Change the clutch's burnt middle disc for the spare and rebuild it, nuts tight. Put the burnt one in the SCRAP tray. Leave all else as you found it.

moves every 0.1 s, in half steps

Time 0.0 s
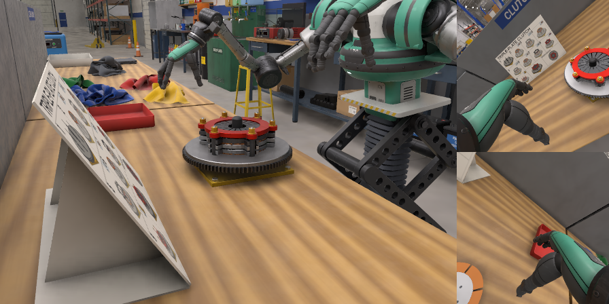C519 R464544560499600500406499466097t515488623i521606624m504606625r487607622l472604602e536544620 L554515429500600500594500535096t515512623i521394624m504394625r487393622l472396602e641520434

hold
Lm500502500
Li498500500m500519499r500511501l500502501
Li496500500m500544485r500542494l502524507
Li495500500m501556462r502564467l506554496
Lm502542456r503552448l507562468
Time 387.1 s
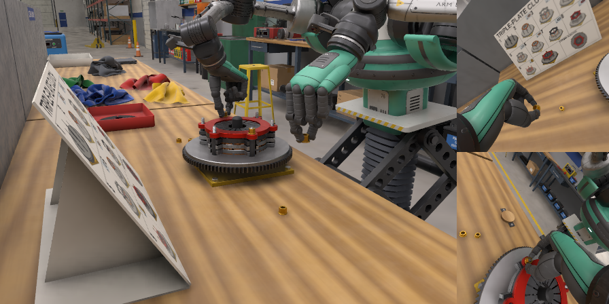C519 R500551495500600500563500578005t514531625i516559626m507543574r490540566l479539559e507488551 L535541409499600500584500554001t515464624i516441625m507455563r490457556l478458551e637497391

R498500501500586500500t501510497i501492497m500500498r500500498l500501498e492508534
R498500501500600500500t502515496i502488495m500500497r500500497l501500497
R498498501500602500500t502514496i502487495m500500497l501500497e494502567
R500498500499602498500t503513496i502487495m500500497r500500497l501501497
R498498501499604498500m500500497r500500497l501500498e503494583
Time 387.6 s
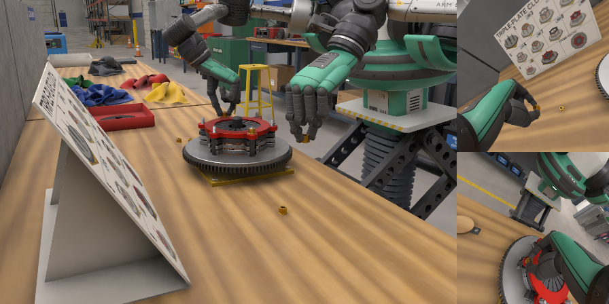C519 R500551495499600501600501503001t513535624i517558625m507544571r490540563l479539556e505489565 L535541409499600500584500554001t515464624i516441625m507455563r490457556l478458551e637498391

R498498501500602500500m500500497l500500498
R498496501500602500500m500500497r500500497l500500498
R498498501499600498500e522484589
R498498501497596499500m500500497r500501497l500501498
R501496502498592501500
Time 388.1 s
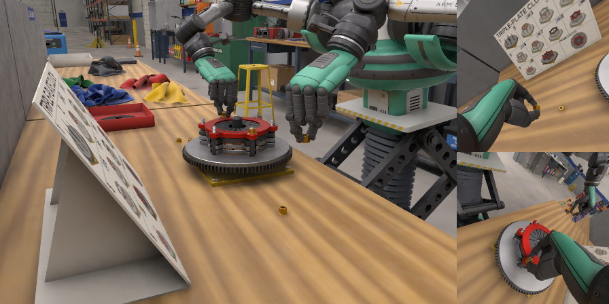C519 R500551495500600501563501422001t514535624i517558625m507544567r491540559l479540553e509486587 L535541409499600500584500554001t515464624i516441625m507455563r490457556l478458551e637497391

R501496502500588500500t504512496m500500497e530466554
R500498500500582500500m500500497r499501499l500501499
R500498500499578503500e524462528
R501496502499572503500e519482526
R501496502500568500500m500501499r500501499l500501499e511492517
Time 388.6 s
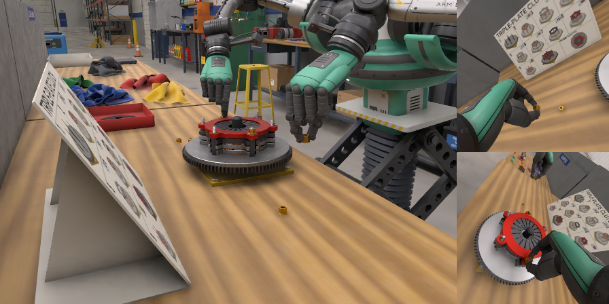C519 R500551495500600501494501400001t514535624i517558625m507544563r490541557l478541551e516478597 L535541409499600500584500554001t515464624i516441625m507455563r490457556l478458551e637497391

R500498500499568498500e504504511
R500496500500562500500
R500496500500540500500
hold
hold
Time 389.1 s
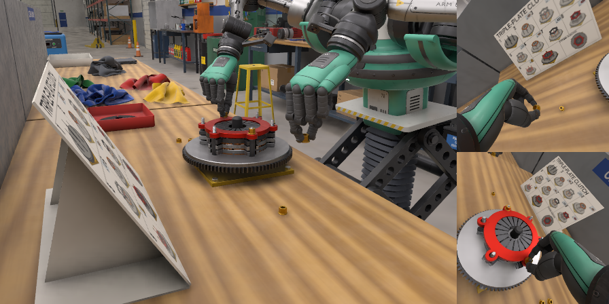C519 R499551495501600500454500411002t514535624i517558625m507545562r490542556l478542551e516478598 L535541409499600500584500554001t515464624i516441625m507455563r490457556l478458551e637497391

hold
hold
hold
R501496502
hold
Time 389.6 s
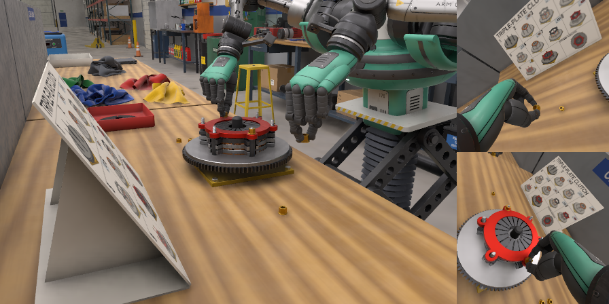C519 R499551495501600500454500411002t514535624i517558625m507545562r490542556l478542551e516478598 L535541409499600500584500554001t515464624i516441625m507455563r490457556l478458551e637497391

Rt504511497i501489496r500501500
Ri501488496
hold
R501496502500502500500t504513496i502487495
R501496502500508500500t503514495i502485494
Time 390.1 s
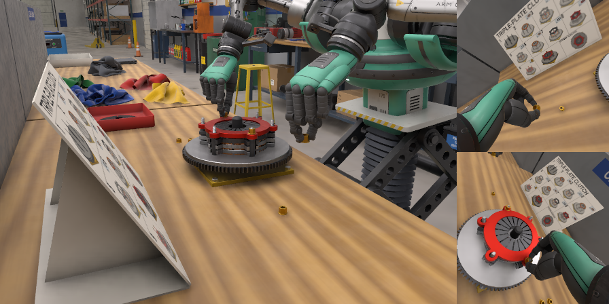C519 R499551495501600500453500412002t515535624i516558625m507545562r490543556l478542551e516478598 L535541409499600500584500554001t515464624i516441625m507455563r490457556l478458551e637497391

R501496502501516502500
R500496500501518502500 Lt503488496i503515494
R500496500500516500500i502486495
R501496502500514500500
R501496502500514500500
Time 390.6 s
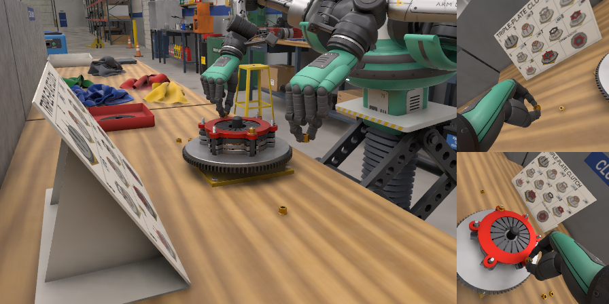C519 R499551495500600500442500419002t514535624i516558625m507545562r490543556l478542551e515478597 L535541409499600500584500554001t516465625i517442625m507455563r490457556l478458551e637497391

R501496502500514500500
R501496502500514500500 Li501513495
R501496502500516500500
R501496502500518500500
R500496500500518500500
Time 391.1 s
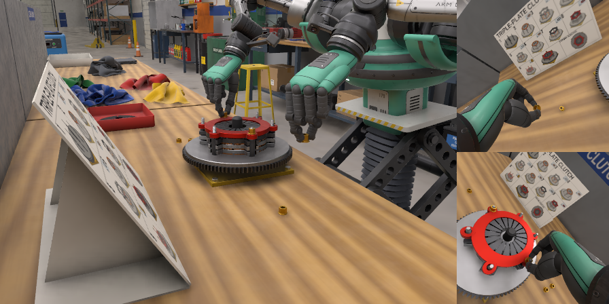C519 R499551495501600499431500428002t514535624i516558625m507545562r490543556l478542551e515477595 L535541409499600500584500554002t517465625i516442625m507455563r490457556l478458551e637497391

R501496502501516502500
R501496502501516502500
R501496502500518500500e498488485 Lt500486495
R501496502502518499500
R501496502502518499500
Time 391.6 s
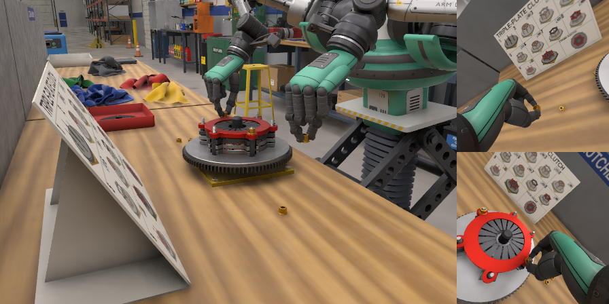C519 R499551495500600500420500439002t514535624i516558625m507545562r490543556l478542551e514476592 L535541409499600500584500554001t516465624i516442625m507455563r490457556l478458551e637497391

R501496502500518500500
R501498502500518500500
R501498502500518500500
R501496502500520500500
R503496501502530499500
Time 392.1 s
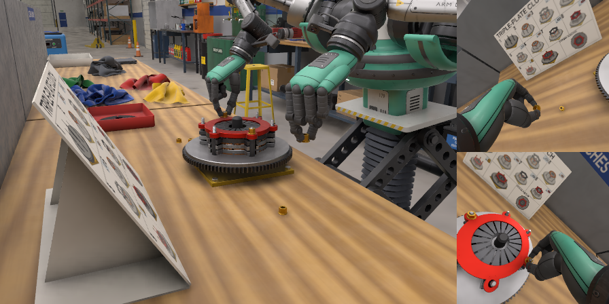C519 R499551495500600499411500454002t514535624i516558625m507545562r490543556l478542551e513475588 L535541409499600500584500554001t515465624i516442625m507455563r490457556l478458551e637497391

R503498501502542499500
R503498501500536500500
R503496501500526500500e497490474
R501496502500520500500
R503498501502518499500
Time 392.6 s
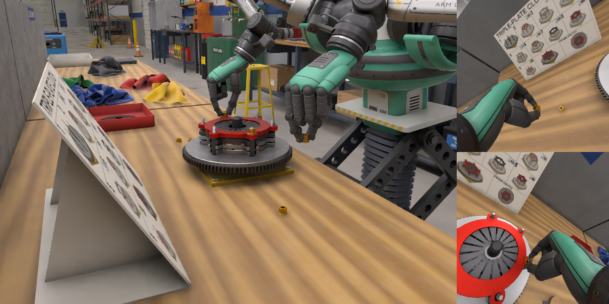C519 R499551495500600499402500481002t513535624i516558625m507545562r490543556l478542551e511473580 L535541409499600500584500554001t515465624i516442625m507455563r490457556l478458551e637497391

R503498501502516499500t506512496i502487495
R504498498500518500500t505513496i502486495
R503498496500530500500t505514496i503485494
R503498496500544500500e496492452
R503496496502550499500
